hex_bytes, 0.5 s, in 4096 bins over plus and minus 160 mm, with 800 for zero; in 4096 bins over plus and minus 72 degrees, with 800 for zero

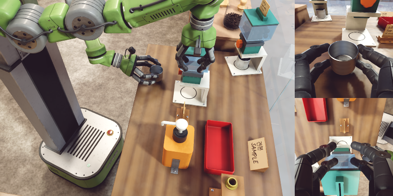R 139 553 561, 0 100 2, -99 0 15, 26, tips 19 -21 147, 18 21 147, -18 21 146, -18 -20 146. L 29 774 731, 94 29 -15, -16 0 -99, 49, tips 18 31 146, 18 -33 146, -18 -33 147, -18 31 146. Base. Camera 817, 0 79 61, 100 0 0

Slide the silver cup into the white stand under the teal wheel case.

8F9824D877F77E280DCAB8008008008008008008008008008008008008808D7975800800800BB5800800800800800800800800800800800800800800800
